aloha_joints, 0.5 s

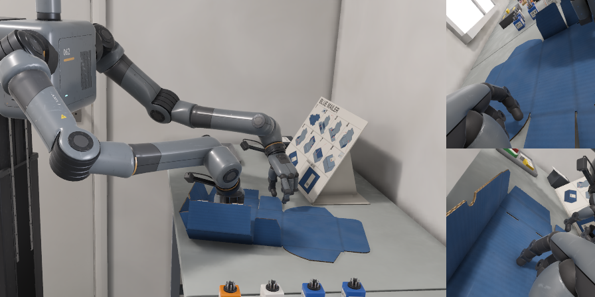R joints 39 34 -50 86 77 -58 -45, 556 -33 17, 1 2 -100, 10 100 2, 59, tips 17 -6 123, 28 94 125, 6 44 73, -13 40 65. L joints 38 24 -20 62 61 -59 -45, 687 178 24, 6 -5 -100, -60 80 -8, 37, tips 16 -9 114, 27 -82 114, 6 -44 75, -13 -40 66. Torso joints 747. Base. Camera 763 -1370 600, -16 95 -27, 98 18 5
[0.658, 0.416, -0.357, 1.084, 1.068, -1.033, -0.780, 0.39, 0.016, -0.009, 0.114, 0.027, -0.082, 0.114, 0.006, -0.044, 0.075, -0.013, -0.040, 0.066, 0.684, 0.588, -0.875, 1.506, 1.338, -1.020, -0.778, 0.61, 0.017, -0.006, 0.123, 0.028, 0.094, 0.125, 0.006, 0.044, 0.073, -0.013, 0.040, 0.065, 0.747, 0.000, 0.000, 0.000]

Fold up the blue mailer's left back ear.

[0.680, 0.405, -0.369, 1.142, 1.034, -1.067, -0.685, 0.23, 0.023, -0.016, 0.111, 0.027, -0.081, 0.114, 0.006, -0.044, 0.074, -0.013, -0.040, 0.066, 0.682, 0.567, -0.894, 1.457, 1.327, -1.005, -0.799, 0.58, 0.017, -0.002, 0.124, 0.028, 0.095, 0.125, 0.006, 0.044, 0.072, -0.013, 0.040, 0.065, 0.745, 0.000, 0.000, 0.000]
